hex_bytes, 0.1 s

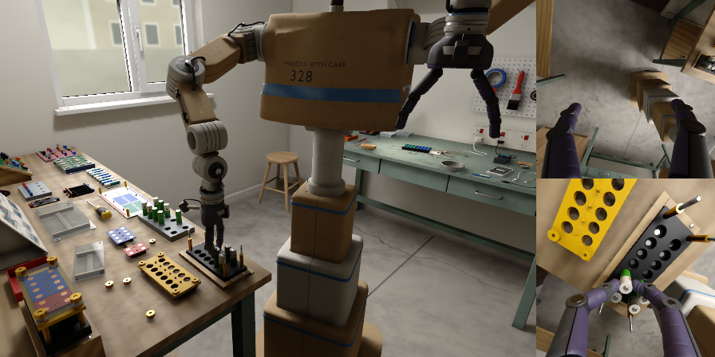R -137 500 757, 1 100 1, 18 -1 98, 12, tips 0 -14 145, 0 14 146. L 312 129 583, 0 100 0, -90 0 43, 126, tips 0 75 146, 0 -74 147. Base. Camera 1371, 0 36 93, 100 0 0

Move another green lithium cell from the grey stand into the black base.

7FE80280C800800800FF1800800800800800800800800800800800800000800800800800800800800800800
